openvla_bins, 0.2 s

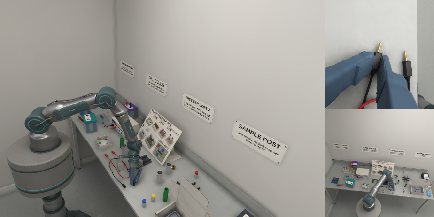R -200 488 1333, -6 100 0, -89 -5 -45, 11. Base. Camera 1920, 8 -89 -45

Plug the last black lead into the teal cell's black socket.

128 126 127 128 128 128 1 128 128 128
